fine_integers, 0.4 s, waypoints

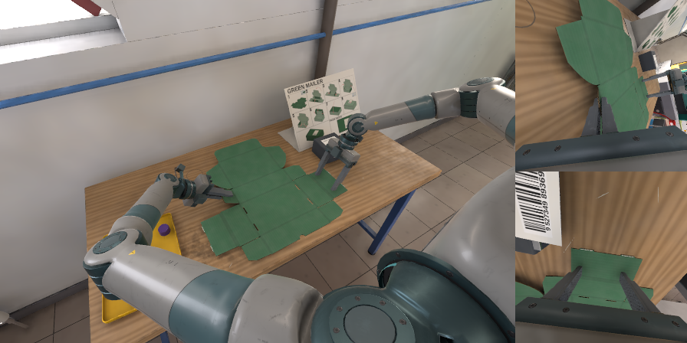R 582 -235 18, 0 38 -93, -100 -1 0, 90. L 699 159 36, 2 -77 -64, -21 -63 75, 5. Base. Camera 91 336 762, 64 -33 -70, -48 -88 -3
58153,-23464,1803,-20206,19964,3971,8979,69855,15859,3560,22573,-2255,1388,483,0,0,0

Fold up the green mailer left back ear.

57910,-23486,200,-20170,20032,3897,9000,67937,16139,4231,21900,-6545,3038,0,0,5,1
